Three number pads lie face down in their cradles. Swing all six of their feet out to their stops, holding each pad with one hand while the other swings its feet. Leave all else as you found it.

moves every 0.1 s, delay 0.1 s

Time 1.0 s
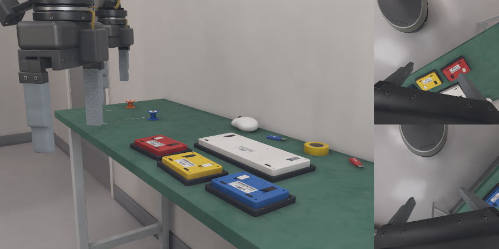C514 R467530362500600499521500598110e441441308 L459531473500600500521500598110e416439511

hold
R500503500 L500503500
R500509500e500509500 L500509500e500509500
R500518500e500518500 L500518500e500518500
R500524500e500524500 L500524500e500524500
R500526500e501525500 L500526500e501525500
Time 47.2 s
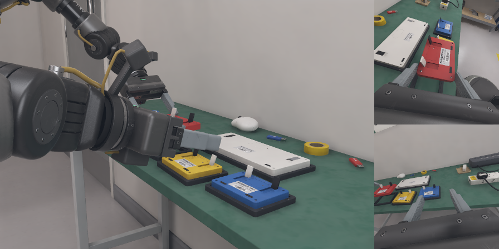C514 R505536382572530562565501424063e444517274 L481558499548564439421501438090e402468522

L483524535
L489526523
L495522511
L498516504
L499508501
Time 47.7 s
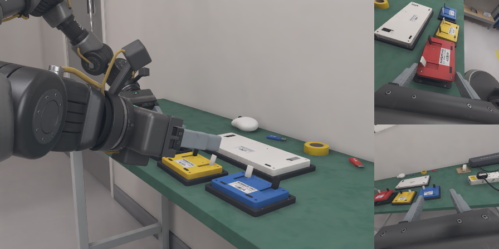C514 R505536382572530562565500424063e444517274 L475570510546563438420499440090e402477525

hold
hold
hold
L501501500503500498500
L501503501505500497500
L500505501505500498500
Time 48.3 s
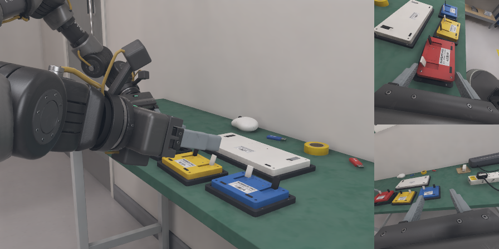C514 R505536382572530562565500424063e444517274 L475571510547564440420502440090e403477525

L500505500504500499500
L499504497
L499502495
L499503497497500500500
L500505499495500501500
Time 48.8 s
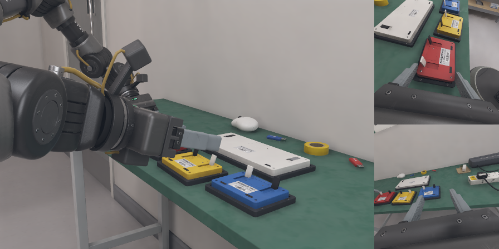C514 R505536382572530562565500424063e444517274 L475573510548566443420506440090e403477525

L500505500494501502500
L500504500496500502500
L500502500498500501500
R499500499 L500500500
hold
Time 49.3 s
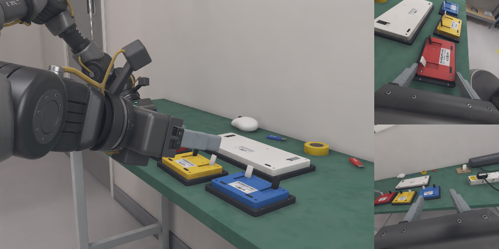C514 R505536382572530562565500424063e444517274 L475575510547563438420500440090e403482526

hold
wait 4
L499500501
hold
hold
hold
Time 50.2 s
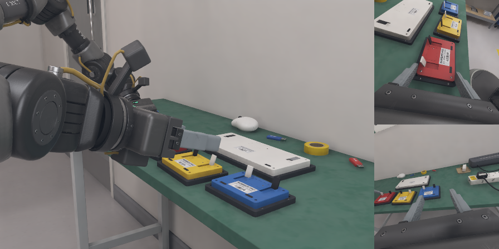C514 R505536382572530562565500424063e444517274 L475575510547563438420500440090e403482526

L500501499500500500512
hold
hold
L501500500
hold
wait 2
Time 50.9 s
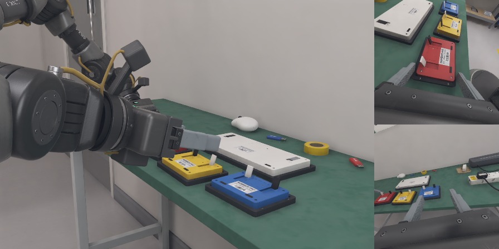C514 R505536382572530562565500424063e444517274 L475575510547563438420500440102e403482526

L500494500
L499487501
L498478502
L496471504
L494465507
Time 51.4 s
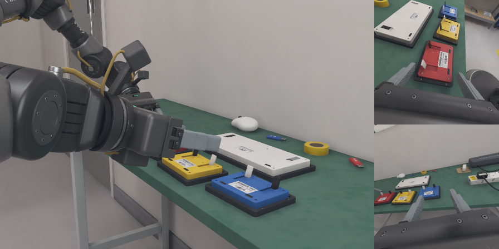C514 R505536382572530562565500424063e444517274 L474567511547563438420500440102e401476524

L492461510
L492465511
L492471511
L494479509
L495486506
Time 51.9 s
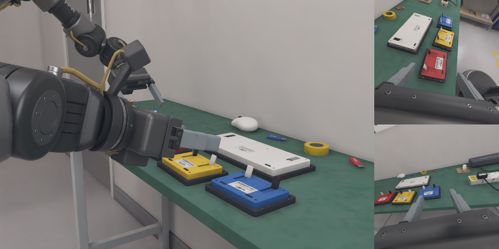C514 R505536382572530562565500424063e444517274 L471551516547563438420500440102e395465522

L497493503
hold
hold
hold
hold
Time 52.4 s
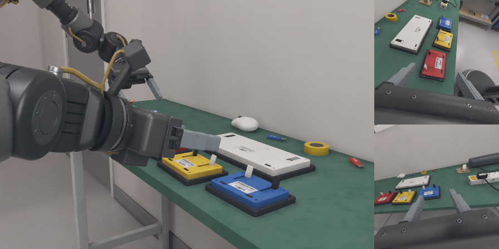C514 R505536382572530562565500424063e444517274 L470549517547563438420500440102e395465522

hold
hold
hold
hold
hold
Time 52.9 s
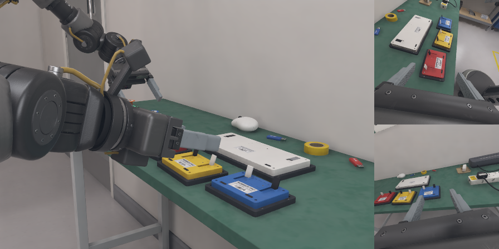C514 R505536382572530562565500424063e444517274 L470549517547563438420500440102e395465522

done
